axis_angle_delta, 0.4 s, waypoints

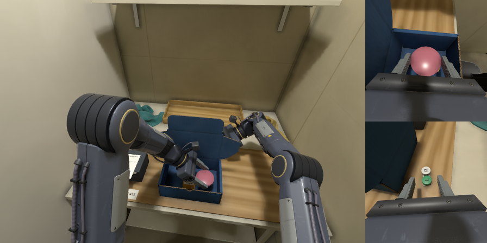R 617 24 69, -31 75 -59, 93 38 0, 52. L 447 39 71, 8 -71 -70, -99 -12 1, 71. Base. Camera 57 22 663, 75 20 -63, 26 -97 0

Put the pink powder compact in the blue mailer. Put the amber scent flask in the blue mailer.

right position: -1.4 3.6 -3.9; rotation: 0.05 -0.24 0.97 1.5; gripper: 1.2
left position: 0.6 -0.8 -4.0; rotation: -0.16 -0.77 0.61 0.4; gripper: 8.3
base: 0.0 0.0 0.0
